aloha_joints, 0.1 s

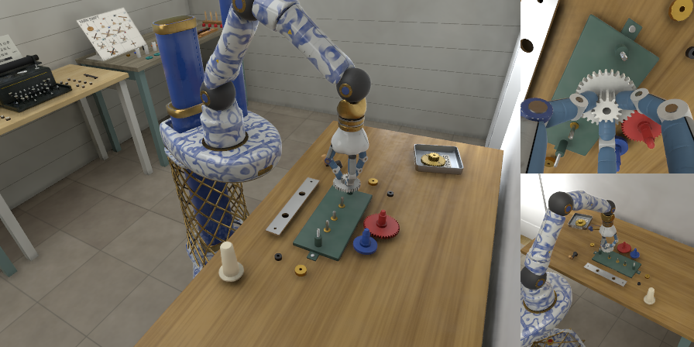R joints -8 28 3 99 -2 53 -10, 523 89 941, 0 0 -100, 93 37 0, 21, tips 0 -19 145, 16 9 145, -16 9 145. Torso joints 516. Base. Camera 1027 -524 1504, -68 46 -57, 60 79 -8
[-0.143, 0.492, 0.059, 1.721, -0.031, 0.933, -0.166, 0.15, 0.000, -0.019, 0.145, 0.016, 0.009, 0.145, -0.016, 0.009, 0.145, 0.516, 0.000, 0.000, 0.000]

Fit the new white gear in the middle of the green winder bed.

[-0.057, 0.527, 0.046, 1.696, -0.026, 0.922, -0.268, 0.04, 0.000, -0.012, 0.142, 0.006, 0.004, 0.141, -0.006, 0.003, 0.141, 0.516, 0.000, 0.000, 0.000]
